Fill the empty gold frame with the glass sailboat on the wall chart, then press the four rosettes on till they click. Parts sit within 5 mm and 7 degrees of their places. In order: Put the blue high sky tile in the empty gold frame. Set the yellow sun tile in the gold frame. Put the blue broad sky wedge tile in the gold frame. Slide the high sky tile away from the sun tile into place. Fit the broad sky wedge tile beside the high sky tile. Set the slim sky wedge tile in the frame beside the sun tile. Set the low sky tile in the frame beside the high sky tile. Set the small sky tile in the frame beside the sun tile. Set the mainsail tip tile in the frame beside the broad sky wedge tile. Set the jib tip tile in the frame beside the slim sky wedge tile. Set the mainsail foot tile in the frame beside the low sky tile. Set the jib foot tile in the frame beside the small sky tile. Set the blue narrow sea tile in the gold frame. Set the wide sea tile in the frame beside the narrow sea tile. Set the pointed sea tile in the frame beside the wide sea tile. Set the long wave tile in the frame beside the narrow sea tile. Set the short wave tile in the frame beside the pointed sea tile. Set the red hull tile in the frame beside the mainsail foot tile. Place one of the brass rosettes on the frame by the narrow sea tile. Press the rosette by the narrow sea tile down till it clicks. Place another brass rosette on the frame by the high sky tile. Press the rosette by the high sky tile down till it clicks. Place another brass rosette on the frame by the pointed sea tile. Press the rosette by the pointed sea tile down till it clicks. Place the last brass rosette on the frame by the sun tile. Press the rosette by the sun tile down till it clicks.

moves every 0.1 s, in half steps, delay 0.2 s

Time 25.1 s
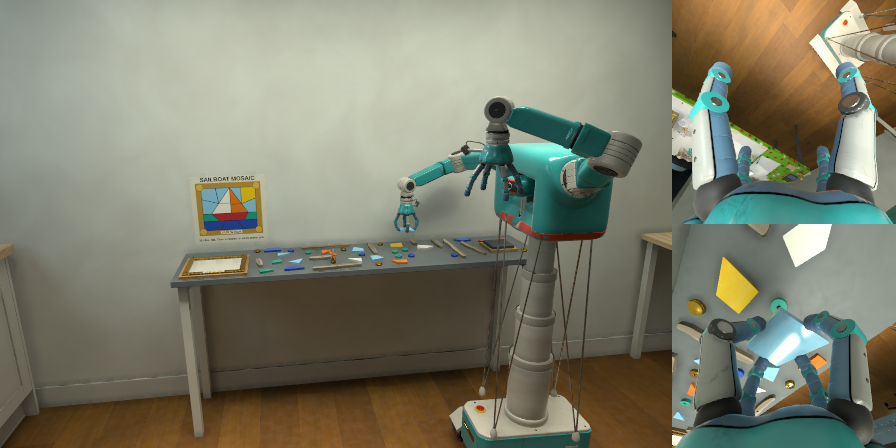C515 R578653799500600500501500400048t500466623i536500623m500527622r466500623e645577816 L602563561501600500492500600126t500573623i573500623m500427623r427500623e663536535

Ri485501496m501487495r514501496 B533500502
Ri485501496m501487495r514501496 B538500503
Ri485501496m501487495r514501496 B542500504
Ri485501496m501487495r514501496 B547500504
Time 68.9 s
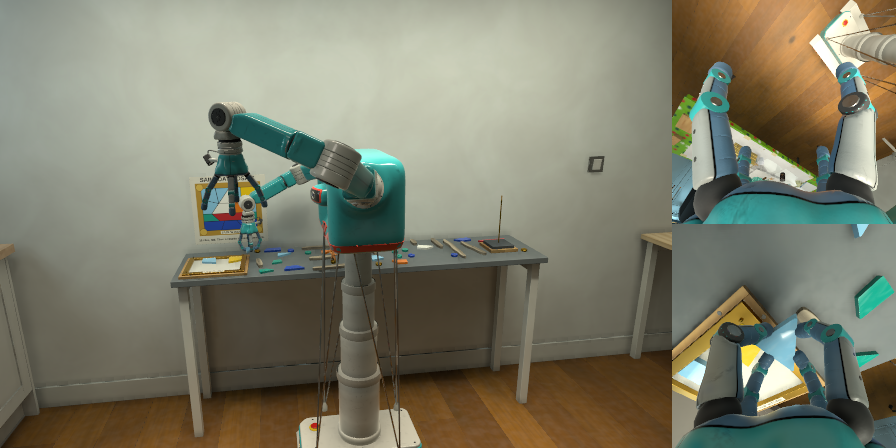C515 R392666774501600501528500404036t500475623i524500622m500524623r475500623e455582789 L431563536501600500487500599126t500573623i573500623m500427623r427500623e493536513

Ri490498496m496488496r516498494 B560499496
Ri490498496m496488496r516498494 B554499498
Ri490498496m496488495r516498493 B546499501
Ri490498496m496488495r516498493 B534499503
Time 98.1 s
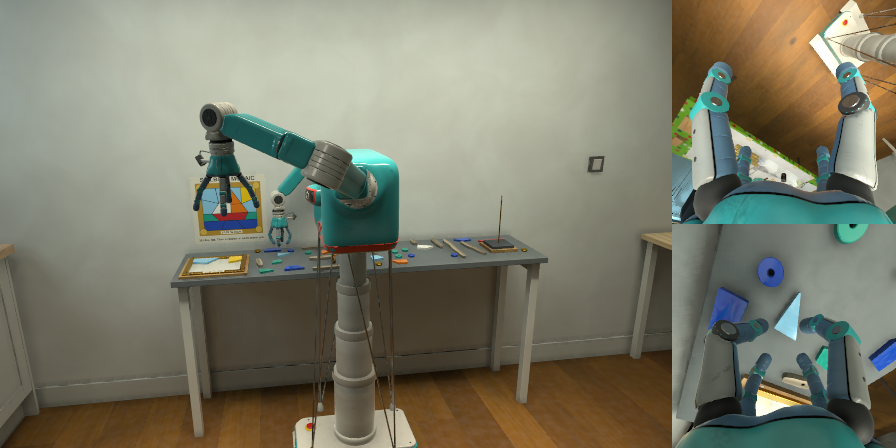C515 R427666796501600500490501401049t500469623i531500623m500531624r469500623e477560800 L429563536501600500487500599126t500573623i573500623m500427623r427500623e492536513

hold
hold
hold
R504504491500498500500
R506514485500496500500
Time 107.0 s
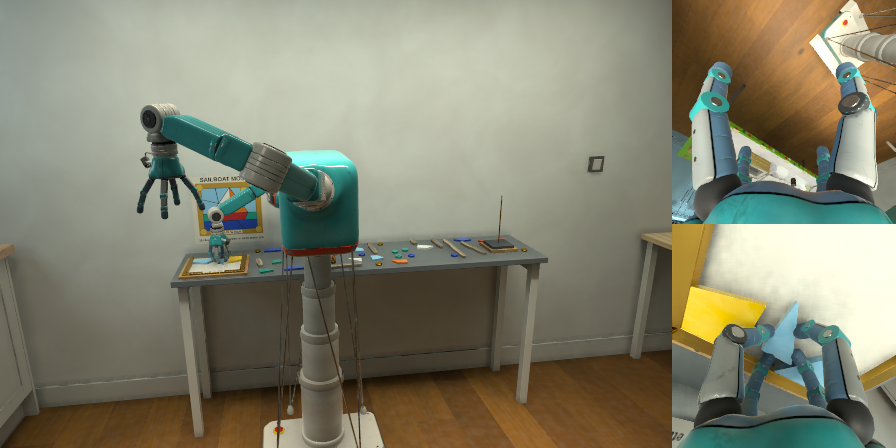C515 R360678769501600500400501504030t500477623i522500623m500521623r476500623e422590782 L396563533501600500488500599126t500573623i573500623m500427623r427500623e458536509

Ri487495495m499492497r516495493
Rt500511495i489497496m499493497r514497494
Rt500505498i495498498m499497499r507498498
Rt500499500i501500500m500501500r499500500
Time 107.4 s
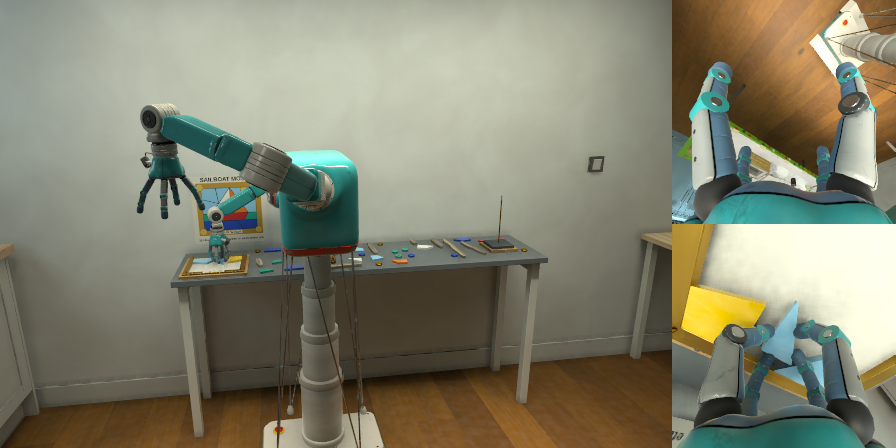C515 R360678769501600500400501504030t500477623i522500623m500521623r476500623e422590782 L396563533501600500488500599126t500573623i573500623m500427623r427500623e458536509

Rt500498500i502500500m500502500r498500500
Rt500497500i503500500m500503500r497500500
Rt500497500i504500500m500504500r497500500
Ri503500500
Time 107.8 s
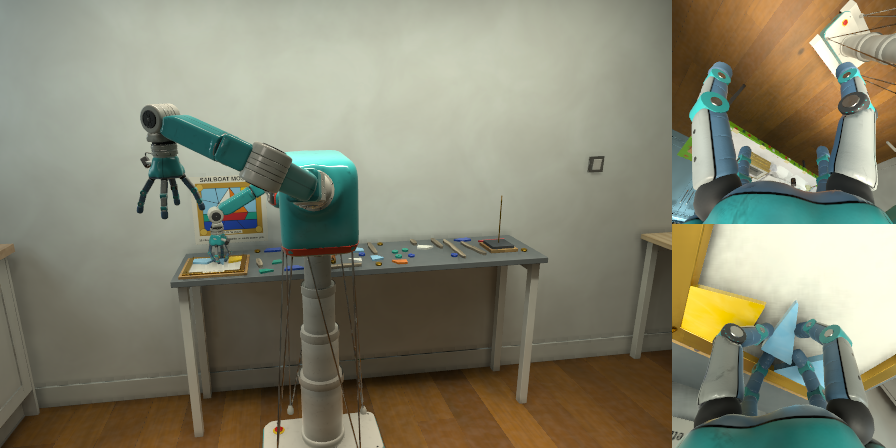C515 R360678769501600500400501504033t500475623i524500623m500522623r474500623e422590782 L396563533501600500488500599126t500573623i573500623m500427623r427500623e458536509

Rm500504500r499500500
Rt500499500i501500500
R502498501501500498500i501500500
R500496500503500495500
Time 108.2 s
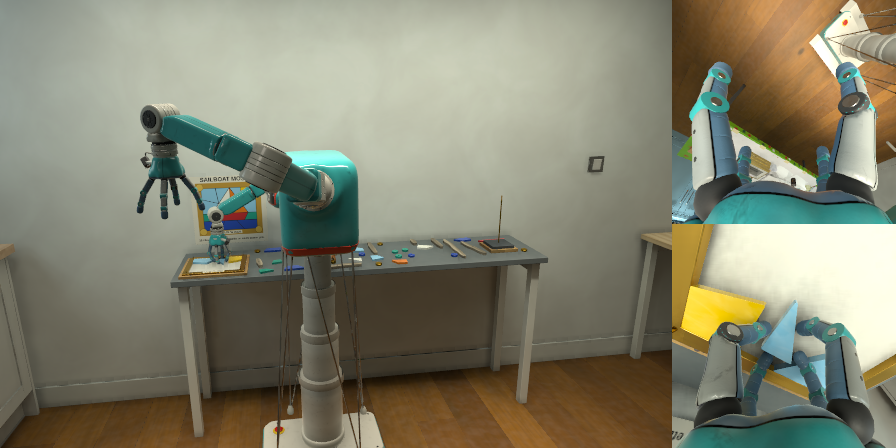C515 R360678769501600500400501504040t500473623i527500623m500526623r472500623e422590782 L396563532501600500488500599126t500573623i573500623m500427623r427500623e458536509

R500494497512500487500m500501500
R498492496521500478500
R497490498525502476500
R499490502524502477500
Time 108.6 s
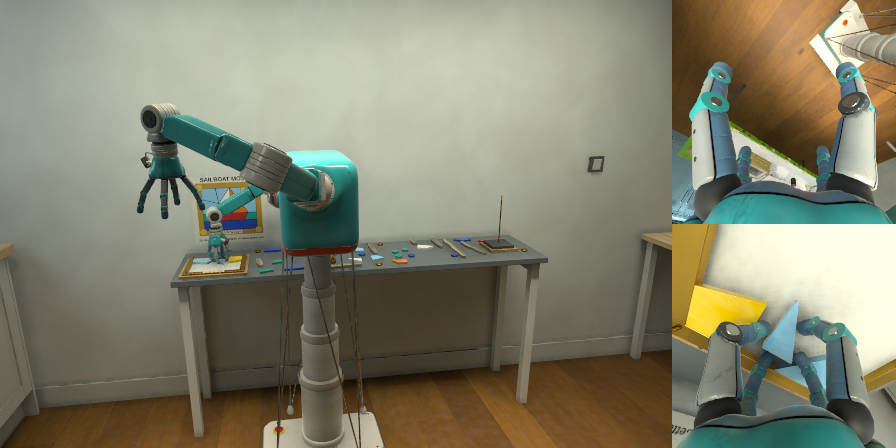C515 R360677769508600506400507505042t500472623i528500623m500527623r472500623e417591779 L396563533501600500488500599126t500573623i573500623m500427623r427500623e458536509

R506492509514502483500
R514496515m500502501
R519498518501500498500
R519498521m500501500
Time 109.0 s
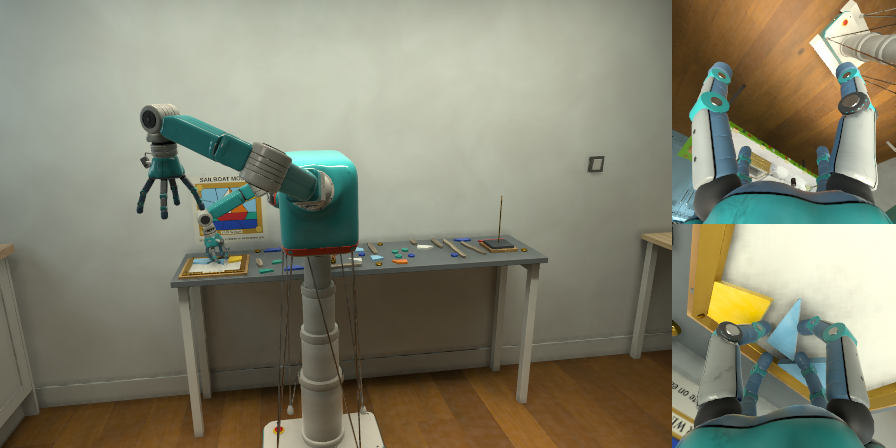C515 R360676770522596519403521508042t500472623i528500623m500528623r472500623e413592774 L395564532501600500488500599126t500573623i573500623m500427623r427500623e458536509

R513496517
R509498511m500499500
R507498505
hold
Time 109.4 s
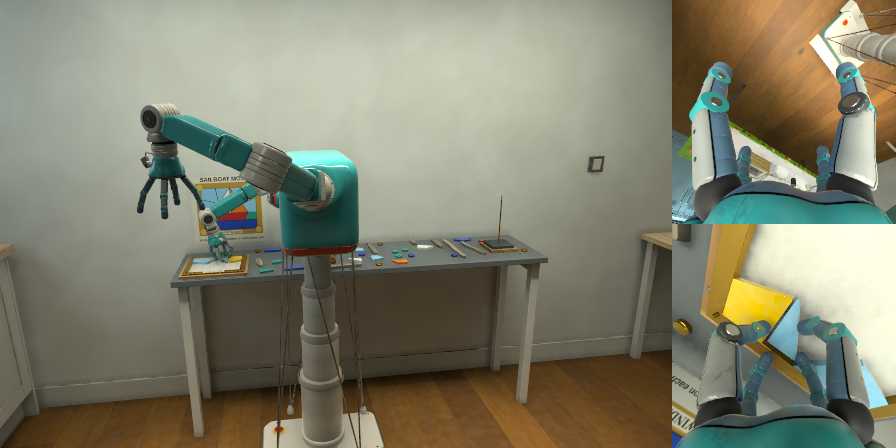C515 R363676774522596519403521508043t500472623i528500623m500529623r472500623e415591777 L396563532501600500488500599126t500573623i573500623m500427623r427500623e458536509

hold
hold
hold
R500498503
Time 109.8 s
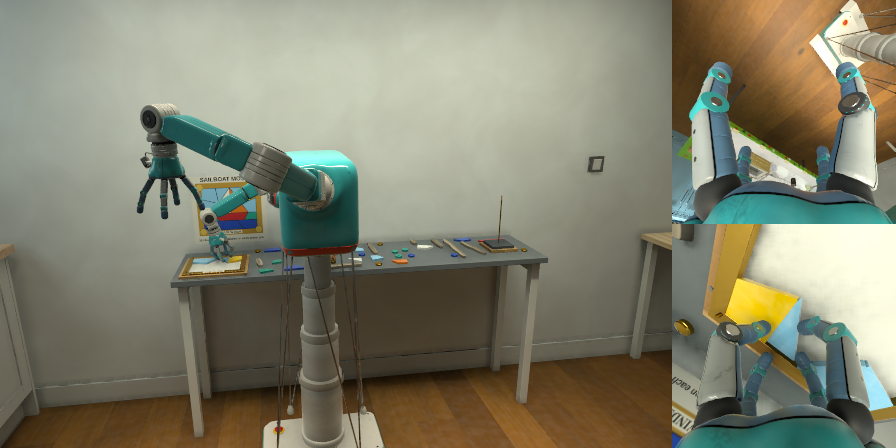C515 R364676774522596519403521508043t500472623i528500623m500528623r472500623e415591777 L396563532501600500488500599126t500573623i573500623m500427623r427500623e458536509

R500498507
R500496507502502501500
R500496507
hold
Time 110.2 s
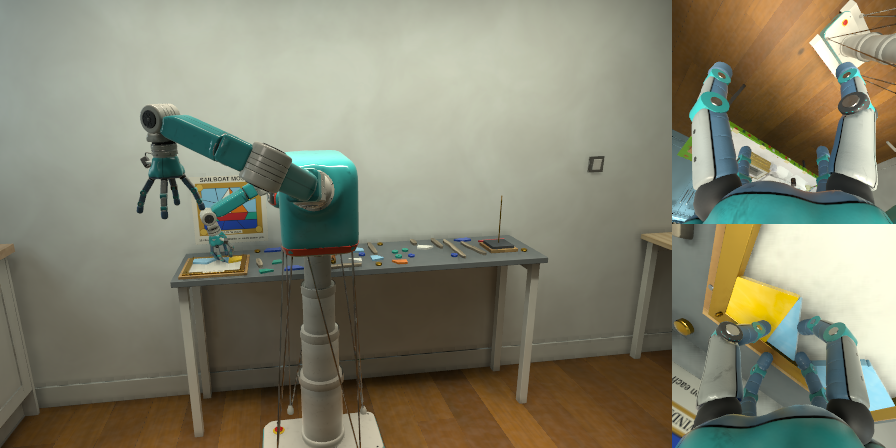C515 R364676775522596519403521508043t500472623i528500623m500528623r472500623e415591777 L396563532501600500488500599126t500573623i573500623m500427623r427500623e458536509

hold
hold
hold
hold
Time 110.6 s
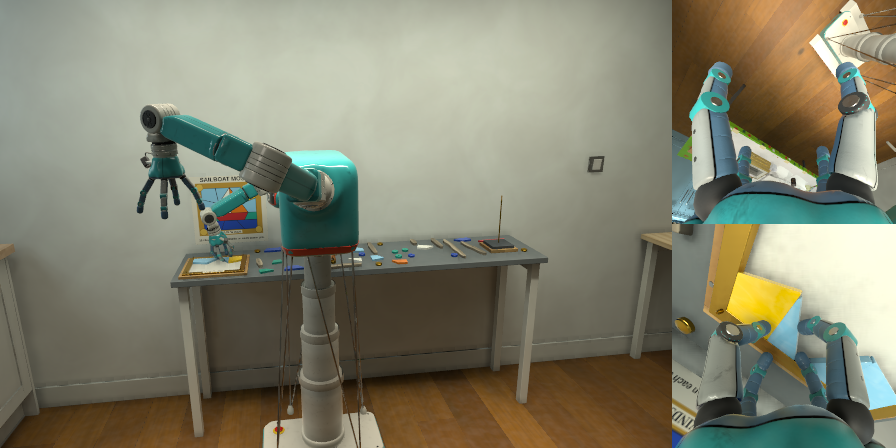C515 R364676776522596520403521509043t500472623i529500623m500528623r472500623e415591777 L396563532501600500488500599126t500573623i573500623m500427623r427500623e458536509

R503480500499500502500t500492500i507500500m500508500r493500500
R507462500i508500500
R529450511495504507500
R556448525490506510500i503500500
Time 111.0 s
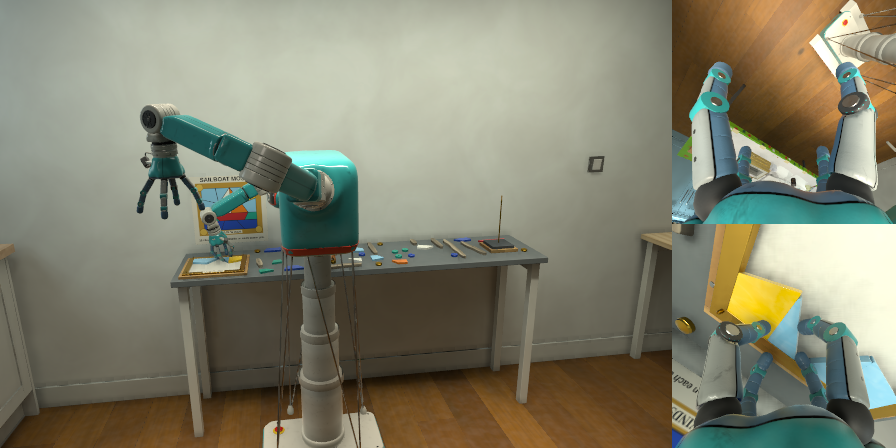C515 R364673776521596519402520509049t500468623i531500623m500531624r469500623e417588779 L395563533501600500488500599126t500573623i573500623m500427623r427500623e458536509

R586464542487508515500e589424568
R604486550483510520500
R610498552483512520500
R601498548484510518500
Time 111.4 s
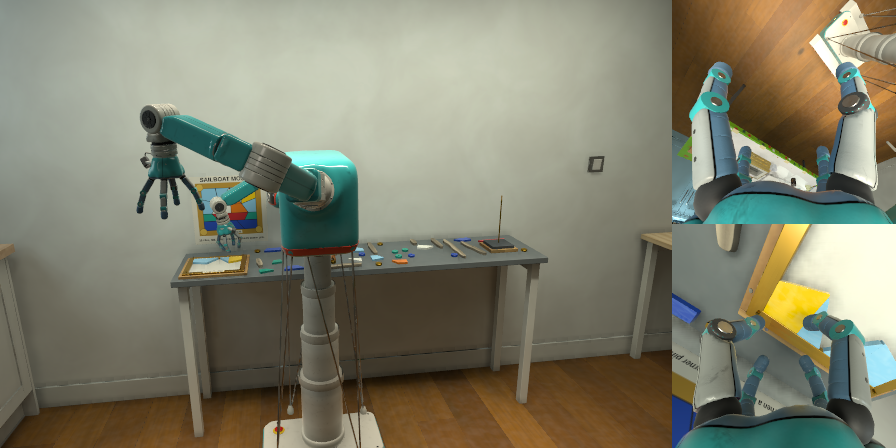C515 R377665782513598512401512512058t500464623i536500623m500536624r465500623e434574792 L396563533501600500488500599126t500573623i573500623m500427623r427500623e458536509

R578498536488506513500
R548498522491504509500
R522498511
hold
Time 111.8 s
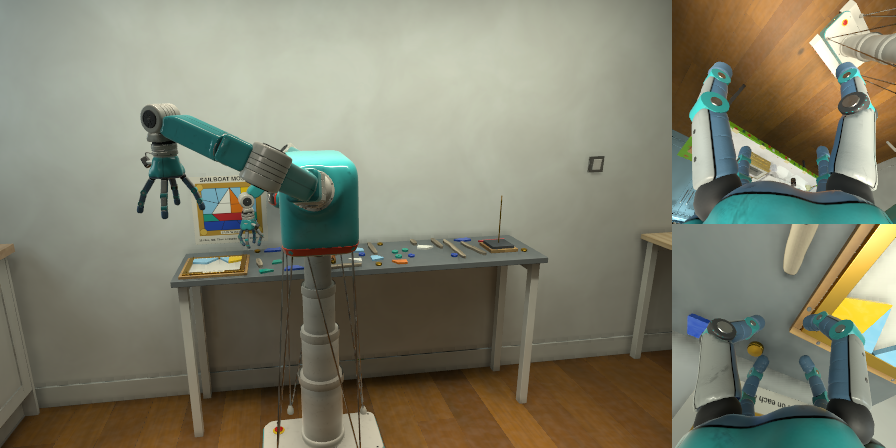C515 R396666791501600502402501517058t500464623i536500623m500536624r465500623e447561796 L396563533501600500488500599126t500573623i573500623m500427623r427500623e458536509

hold
hold
B498500500
B493500500
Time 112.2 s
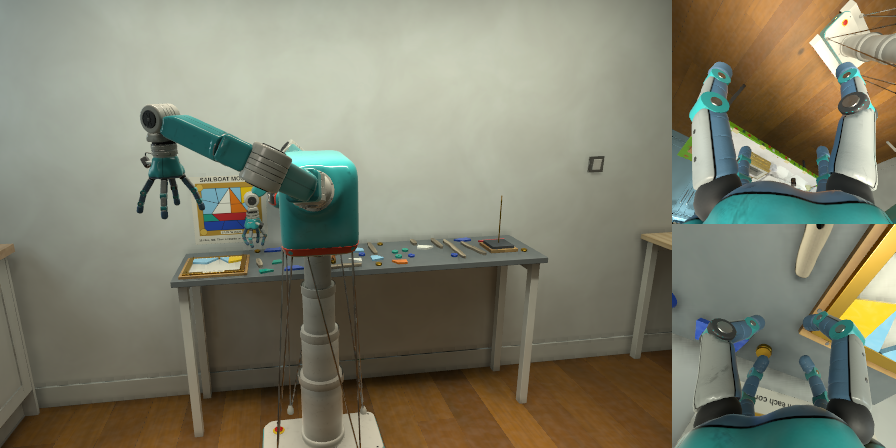C515 R397666792501600501402501518058t500464623i536500623m500536624r465500623e447560796 L395563533501600500488500599126t500573623i573500623m500427623r427500623e458536509

B485500500
B476500501
B469500501
B462500502
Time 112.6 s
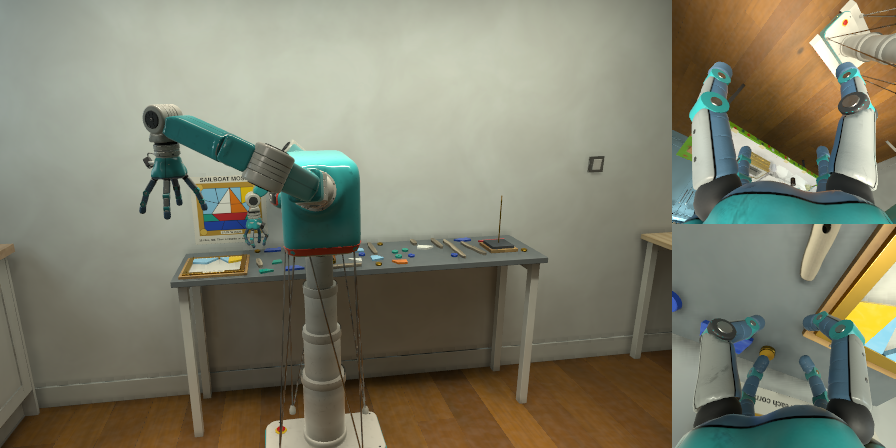C515 R400666792501600501402501518058t500464623i536500623m500536624r465500623e450560797 L398564533501600500488500599126t500573623i573500623m500427623r427500623e462536510

B454500502
B448500503
B441500503
B437500503
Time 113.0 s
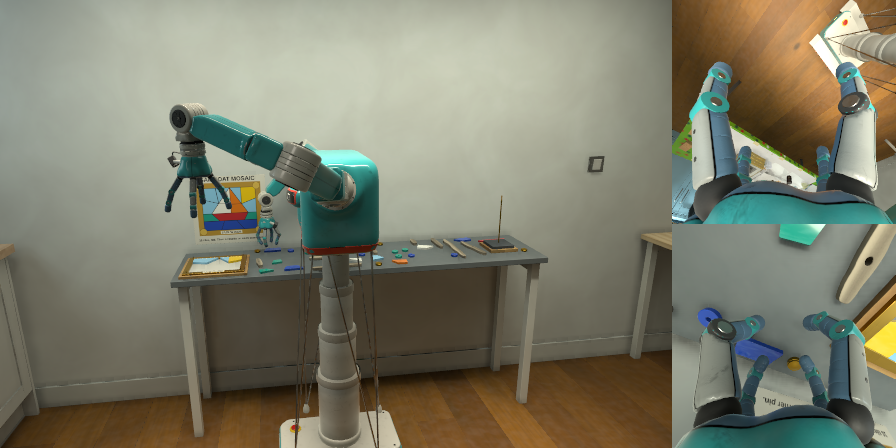C515 R416666794501600501402501518058t500464623i536500623m500536624r465500623e466560799 L414564535501600500488500599126t500573623i573500623m500427623r427500623e477536512

B433500503
B432500503
B429499504
B427499504
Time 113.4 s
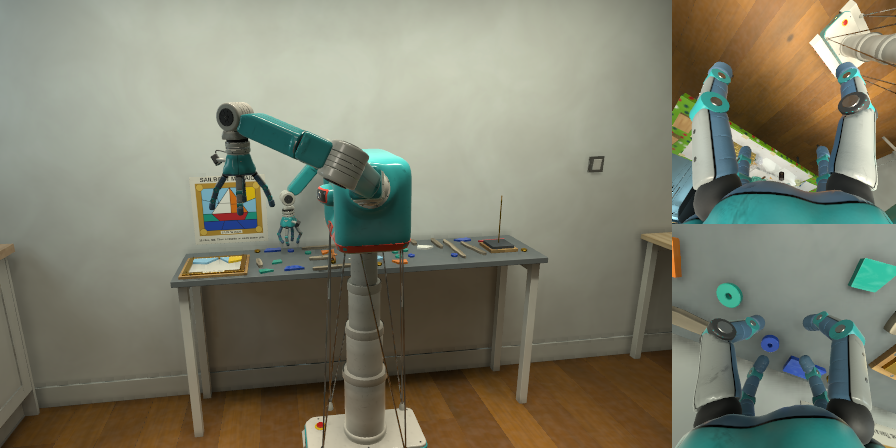C515 R446666797501600501402501518058t500464623i536500623m500536624r465500623e499560803 L446563538501600500488500599126t500573623i573500623m500427623r427500623e512536516

B428500501
B429500500
B431500501
B435500502
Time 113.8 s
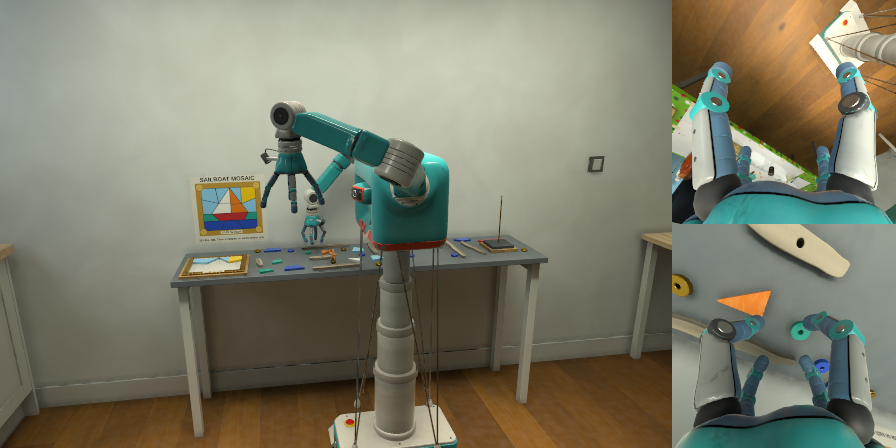C515 R472665800501600501401501517058t500464623i536500623m500536624r465500623e521560806 L474563541501600500487500599126t500573623i573500623m500427623r427500623e536536519

B440500502
B444500503
B450500503
B457500502
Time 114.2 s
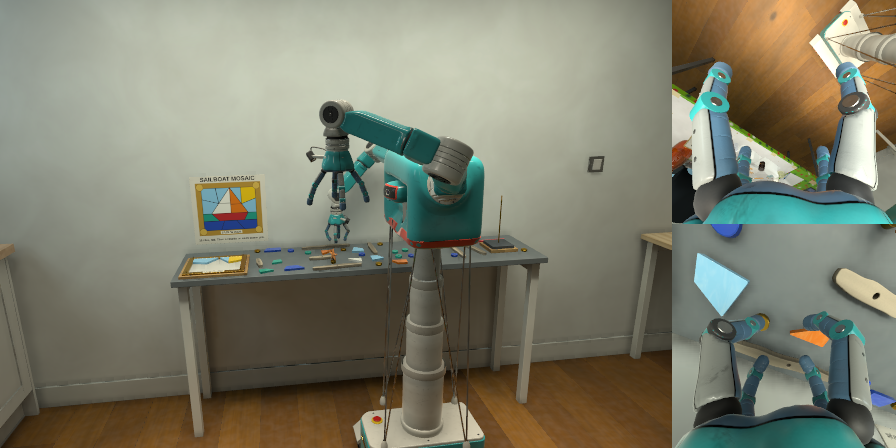C515 R499666804501600501401501517058t500464623i536500623m500536624r465500623e549560810 L501563545501600500487500599126t500573623i573500623m500427623r427500623e564536523

B464500502
B472500502
B480500501
B488500501
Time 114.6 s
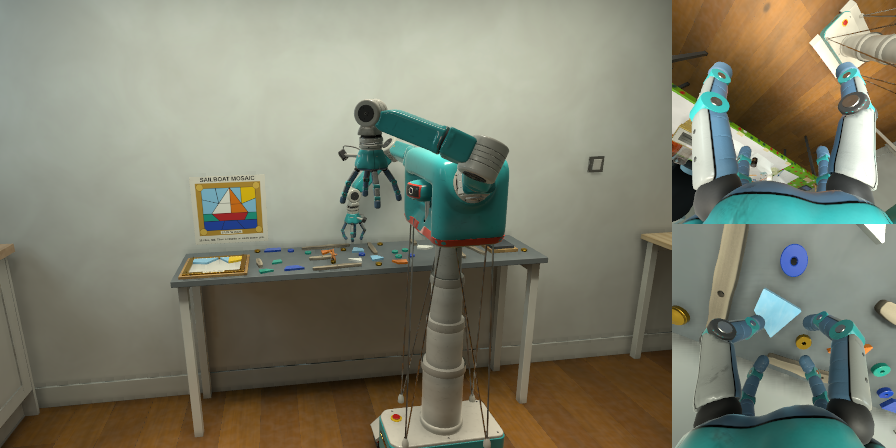C515 R518665806501600501401500516058t500464623i536500623m500536624r465500623e567560812 L521563547501600500486500599126t500573623i573500623m500427623r427500623e583536525

hold
hold
hold
hold
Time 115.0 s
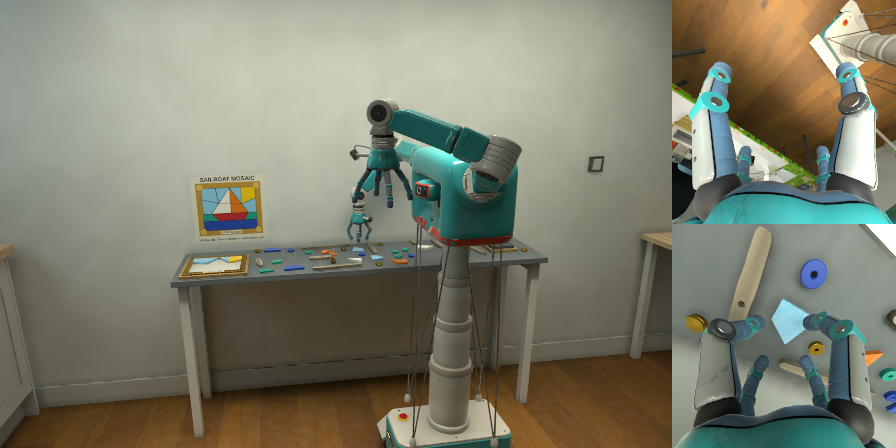C515 R523666807501600501401501516058t500464623i536500623m500536624r465500623e572560813 L527563548501600500486500599126t500573623i573500623m500427623r427500623e590536526

hold
hold
hold
hold
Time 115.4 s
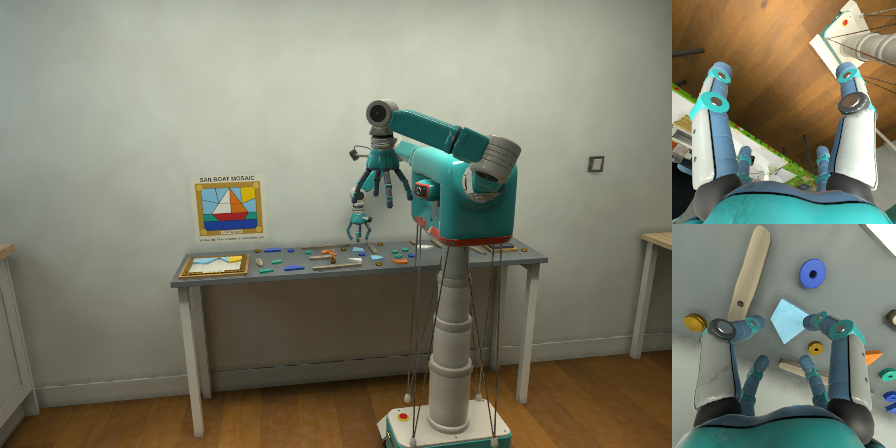C515 R523666807501600501401501516058t500464623i536500623m500536624r465500623e572560813 L527563548501600500486500599126t500573623i573500623m500427623r427500623e590536526

hold
hold
R498504496500502500500
R493514493
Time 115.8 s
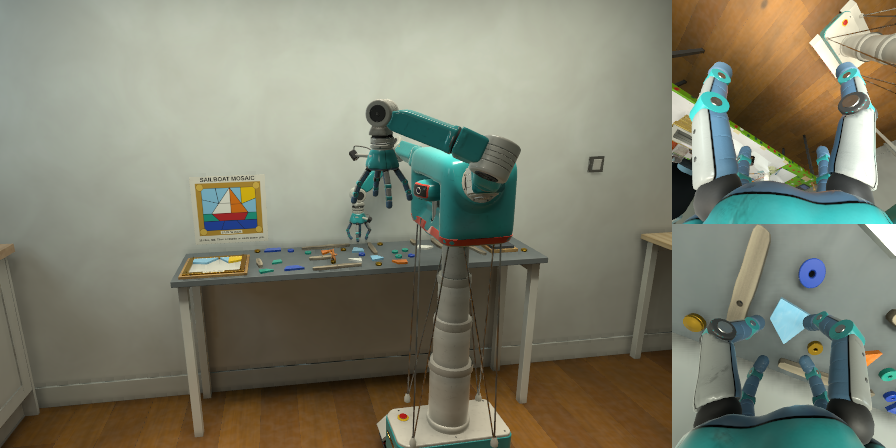C515 R522666807501600501401501516058t500464623i536500623m500536624r465500623e572560813 L526563548501600500486500599126t500573623i573500623m500427623r427500623e590536526

R493530495500502500500
R500544497
R503550500
R503546500
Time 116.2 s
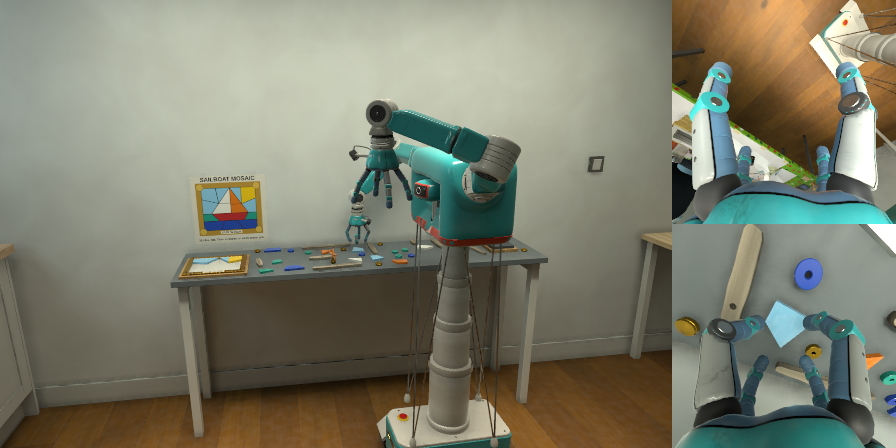C515 R521670806501600501401501517058t500464623i536500623m500536624r465500623e571566813 L526563548501600500486500599126t500573623i573500623m500427623r427500623e590536526

R500534500
R500520500
R502508501
hold
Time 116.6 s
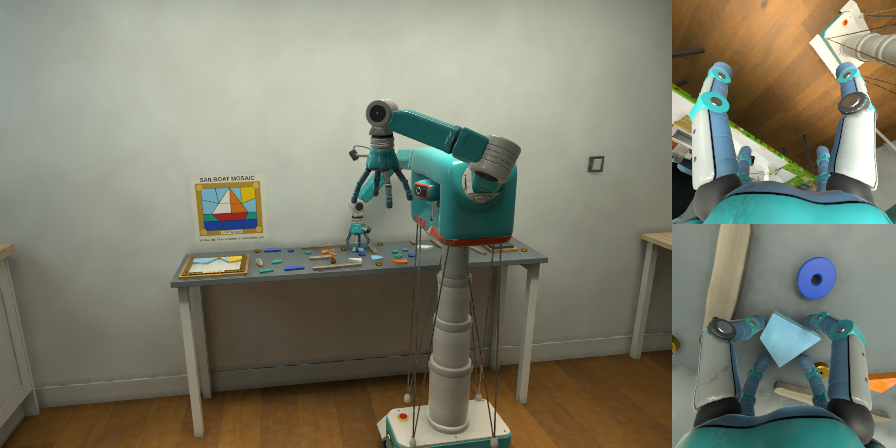C515 R521680806501600501402501517058t500464623i536500623m500536624r465500623e570573812 L526563548501600500486500599126t500573623i573500623m500427623r427500623e590536526

hold
hold
hold
Rt500505500i495500500m500495500r505500500
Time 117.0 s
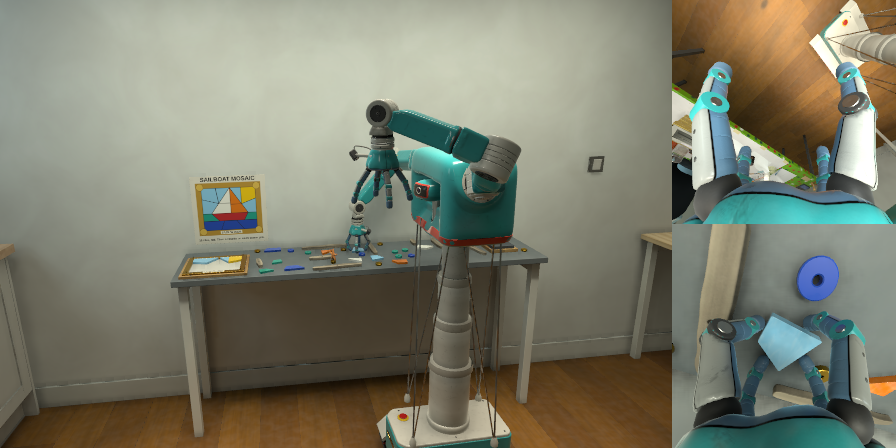C515 R521680806500600501402500517058t500464623i536500623m500535623r465500623e570573812 L526563548501600500486500599126t500573623i573500623m500427623r427500623e590536526

hold
Rt500506500i495500500m500495500r505500500
Rt500501500i495500500m500498500r505500500
Ri495500500m500499500r505500500
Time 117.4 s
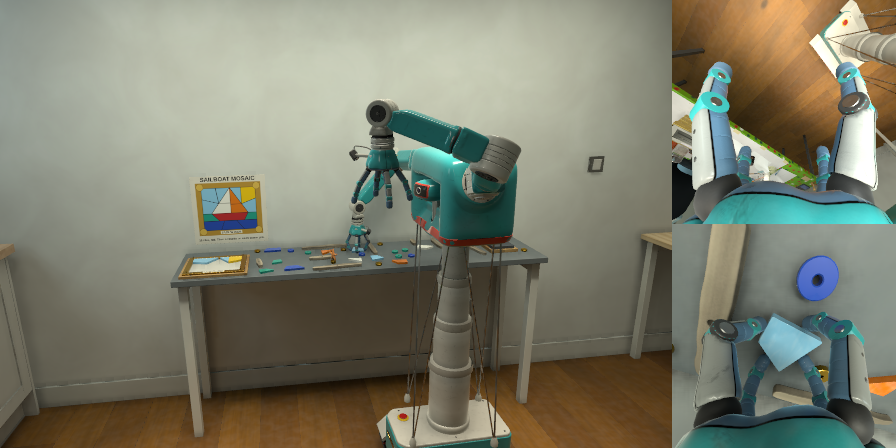C515 R521680806500600501402500517052t500468623i533500623m500533623r468500623e570573812 L526563548501600500486500599126t500573623i573500623m500427623r427500623e590536526

Ri495500500r501500500
Rt500505499i496500499m500495499r504500499
Rt500509497i490500497m500489497r510500496
Rt500512496i485500495m500483495r517500494
Rt500512496i484500494
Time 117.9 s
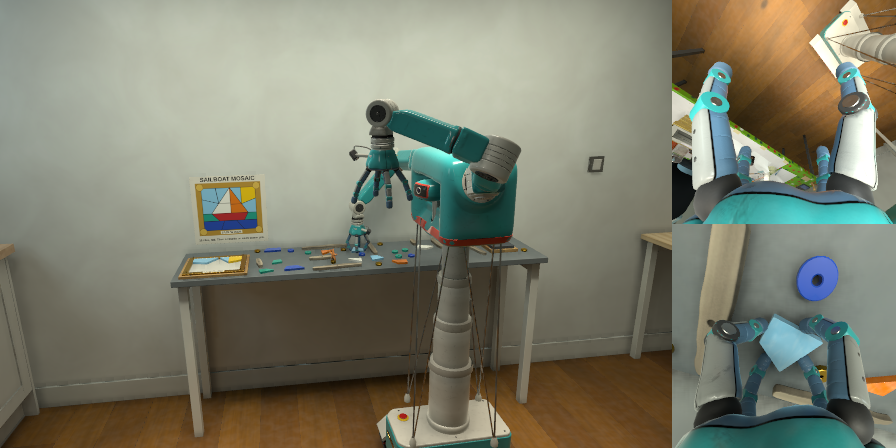C515 R521680806500600501402500517051t500469623i531500623m500533623r470500624e570573812 L526563548501600500486500599126t500573623i573500623m500427623r427500623e590536526

R502498501t500511497m500483495
R502494501i485500495m500484495
R500484500t500510497
R497468498500502500500m500483495
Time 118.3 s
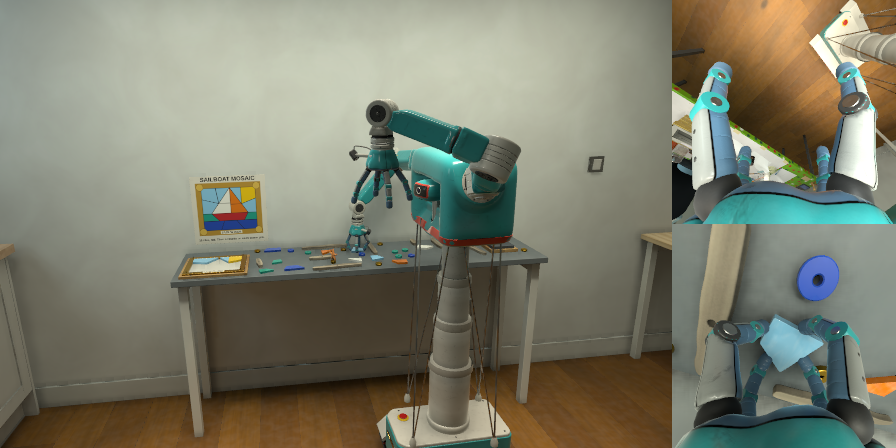C515 R521680806501600501401501517049t500470623i530500623m500532623r471500623e570573812 L526563548501600500486500599126t500573623i573500623m500427623r427500623e590536526

R483450496500518500500
R465434490500540500500
R444442485502564501500
R424470480502586501500
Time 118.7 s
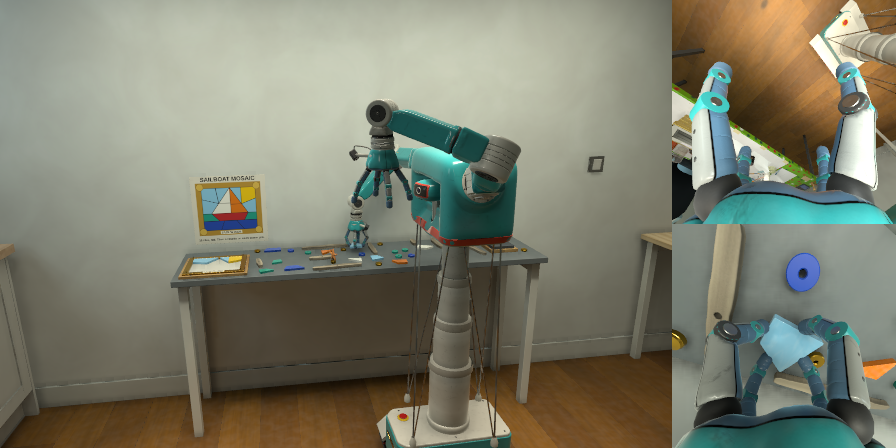C515 R519672805501600501404501526049t500470623i530500623m500532623r471500623e570569812 L527563548501600500486500599126t500573623i573500623m500427623r427500623e590536526

R411490476502600501500
R407496475502604501500
R411494476502602501500
R414494475502600501500e437540465
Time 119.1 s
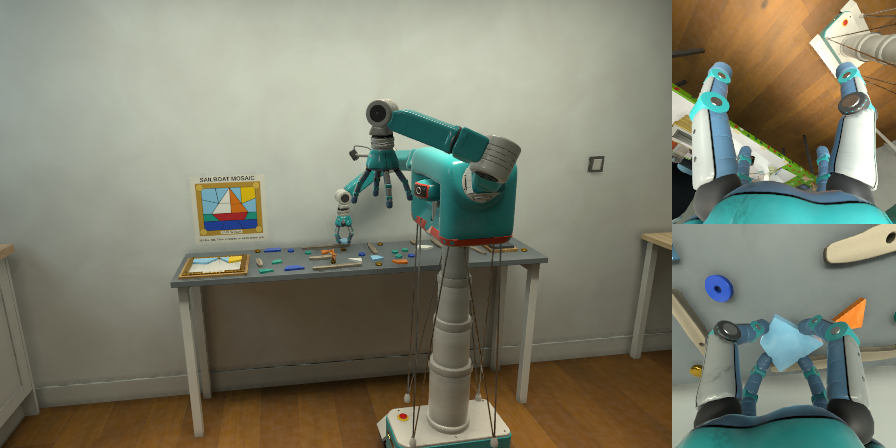C515 R500667800501600501447500585049t500470623i530500623m500532623r471500623e561576809 L526563548501600500486500599126t500573623i573500623m500427623r427500623e590536526

R428494480502584501500
R449496486502560501500
R473496493502534501500
R490496497502514501500i485501495r515501495
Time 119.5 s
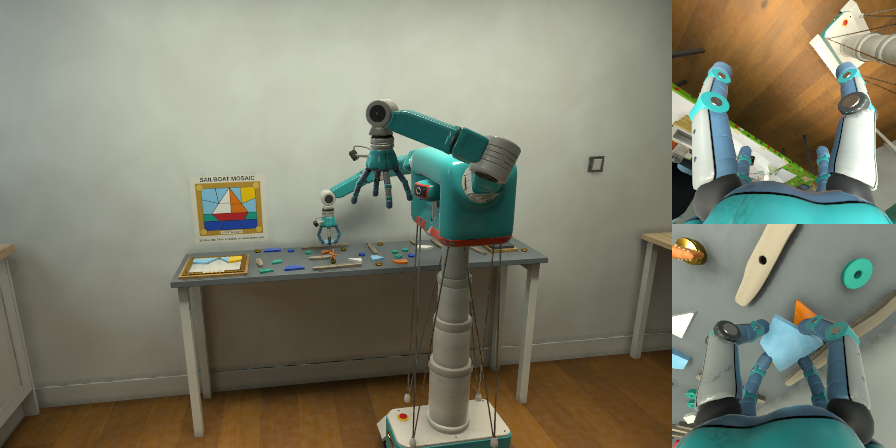C515 R485666796501600500501500600049t500470623i530500623m500532623r471500623e551582803 L526563548501600500486500599126t500573623i573500623m500427623r427500623e590536526

Ri485501495r515501495
Ri485501495r515501495
Ri485502495r515502495
Ri485502495r515502495
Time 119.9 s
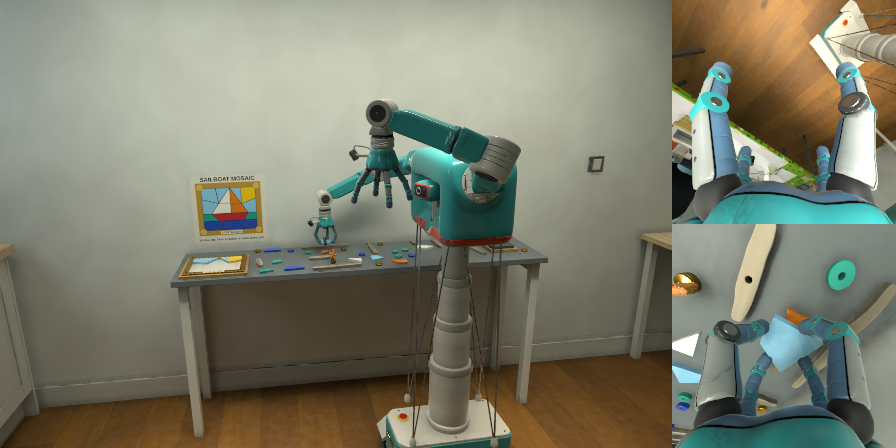C515 R483666796501600501511499599049t500470623i530500623m500532623r471500623e548583801 L526563548501600500486500599126t500573623i573500623m500427623r427500623e589536526

Ri485502495r515502495
R504496501i485502495r515502495
Ri485502495r515502495
Ri485502495r515502495
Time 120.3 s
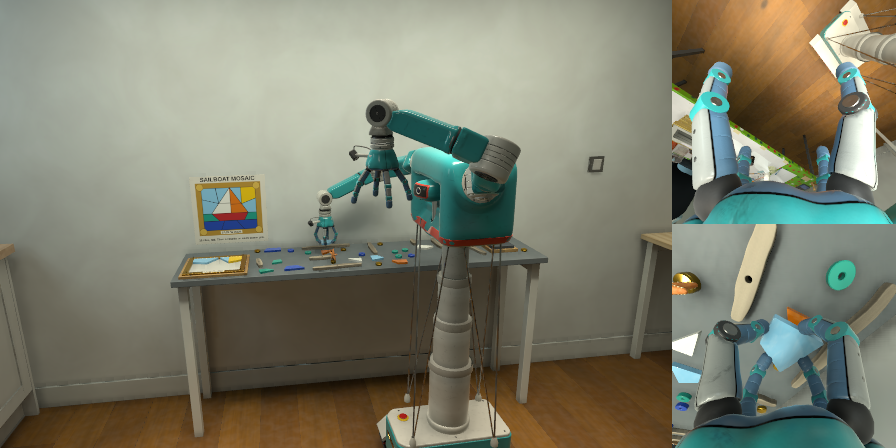C515 R483666796501600501511499599049t500470623i530500623m500532623r471500623e548583801 L526563548501600500486500599126t500573623i573500623m500427623r427500623e589536526

Ri485502495r515502495
Ri485502495r515502495
Ri485502495r515502495
Ri485502495r515502495 B503500500
